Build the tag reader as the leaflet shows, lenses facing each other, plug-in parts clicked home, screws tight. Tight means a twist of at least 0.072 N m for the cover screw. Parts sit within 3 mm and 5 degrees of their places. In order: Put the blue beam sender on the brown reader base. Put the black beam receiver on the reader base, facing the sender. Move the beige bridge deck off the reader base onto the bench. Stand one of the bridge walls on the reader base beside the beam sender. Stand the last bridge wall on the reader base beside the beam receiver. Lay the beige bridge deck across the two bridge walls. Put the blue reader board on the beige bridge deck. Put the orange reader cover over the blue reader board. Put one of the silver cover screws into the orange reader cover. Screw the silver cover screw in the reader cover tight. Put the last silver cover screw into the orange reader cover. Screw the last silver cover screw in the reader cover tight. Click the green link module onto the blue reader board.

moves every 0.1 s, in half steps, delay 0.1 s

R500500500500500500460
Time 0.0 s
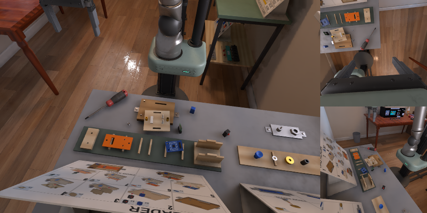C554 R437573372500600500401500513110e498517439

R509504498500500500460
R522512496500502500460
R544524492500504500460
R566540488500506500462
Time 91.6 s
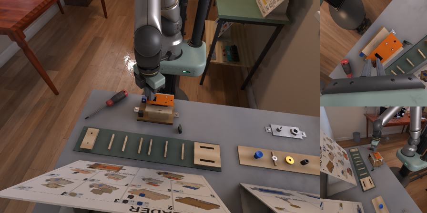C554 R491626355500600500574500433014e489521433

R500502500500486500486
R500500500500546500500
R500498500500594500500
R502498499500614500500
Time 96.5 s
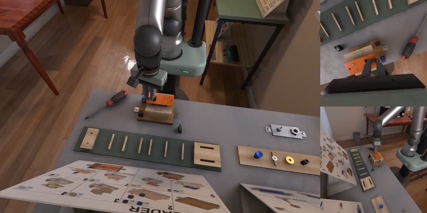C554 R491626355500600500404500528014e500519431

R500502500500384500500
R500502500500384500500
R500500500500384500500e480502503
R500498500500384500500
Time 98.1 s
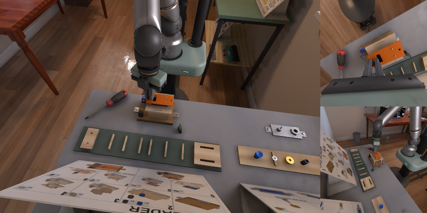C554 R490626355500600500576500436008e490521432

R501500502500618500500
R500500500500616500500
R502500499500616500500
R500500500500616500500
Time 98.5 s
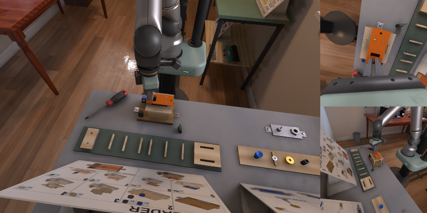C554 R490626355500600500508500400008e494520432

R500500500500616500500
R500500500500616500500
R500500500500616500500
R500500500500616500500e504500499
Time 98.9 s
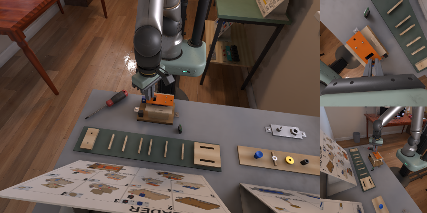C554 R490626355500600500427500431008e497519432

R500500500500616500500
R500500500500616500500
R500500500500616500500
R500500500499616498500
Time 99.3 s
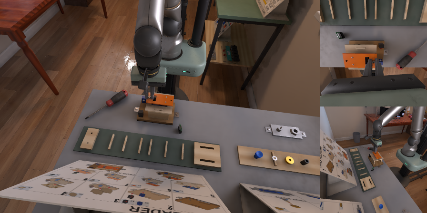C554 R491626355500600500401500514008e499519431

R500500500499616498500
R500500500500616500500
R500500500500616500500
R500500500500616500500
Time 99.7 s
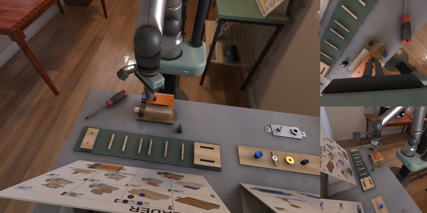C554 R490626355500600500449500586008e502519431

R500500500500616500500
R500500500500616500500
R500498500500616500500
R500498500500616500500
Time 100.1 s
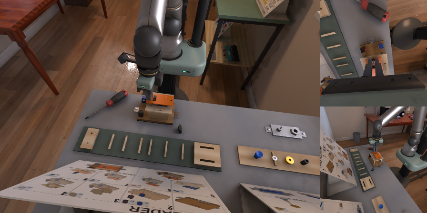C554 R490626355500600500535500594008e504519430

R500500500500616500500
R500500500500616500500
R500500500500608500500
R500500500500566500500
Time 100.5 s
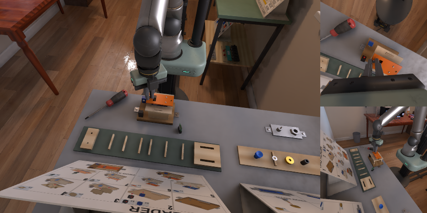C554 R490626355500600500595500531008e506519430

R502500499500522500500
hold
hold
hold
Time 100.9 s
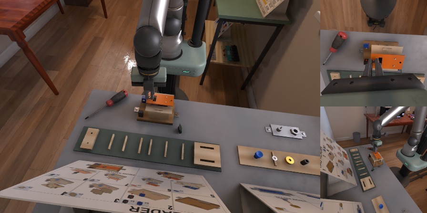C554 R491626355500600500600500502008e507519429

R500500500500454500510
R500500500500406500506
R500500500499392498500e484498505
R500500500499390498500
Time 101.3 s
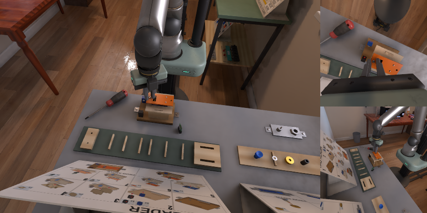C554 R491626355500600500584500555014e505519430

R498500501500390500500
R501500502500390500500
R500496500500390500500
R500494500500392500500
